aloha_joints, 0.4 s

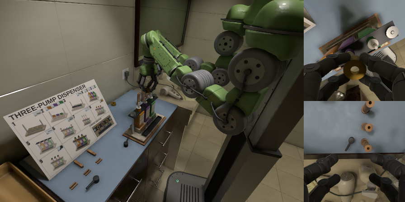R joints 25 -7 89 36 110 160 99, 481 -382 229, 0 0 -100, 97 -25 0, 49, tips 19 -32 146, 18 33 146, -18 32 146, -18 -32 146. L joints -37 1 94 20 65 -155 145, 449 -79 260, 0 0 -100, -73 -68 -1, 12, tips 19 15 146, 18 -14 146, -18 -14 145, -18 15 146. Torso joints 765. Base. Camera 281 658 650, 15 -84 -52, -97 -23 8
[-0.647, 0.019, 1.642, 0.355, 1.142, -2.699, 2.538, 0.10, 0.019, 0.015, 0.146, 0.018, -0.014, 0.146, -0.018, -0.014, 0.145, -0.018, 0.015, 0.146, 0.432, -0.126, 1.551, 0.620, 1.914, 2.789, 1.736, 0.38, 0.019, -0.032, 0.146, 0.018, 0.033, 0.146, -0.018, 0.032, 0.146, -0.018, -0.032, 0.146, 0.765, 0.000, 0.000, 0.000]

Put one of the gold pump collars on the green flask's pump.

[-0.731, -0.029, 1.599, 0.427, 1.117, -2.668, 2.477, 0.00, 0.019, 0.014, 0.145, 0.018, -0.012, 0.145, -0.018, -0.012, 0.144, -0.018, 0.012, 0.145, 0.430, -0.126, 1.568, 0.599, 1.926, 2.777, 1.749, 0.39, 0.019, -0.032, 0.146, 0.018, 0.032, 0.146, -0.018, 0.032, 0.146, -0.018, -0.032, 0.146, 0.763, 0.000, 0.000, 0.000]
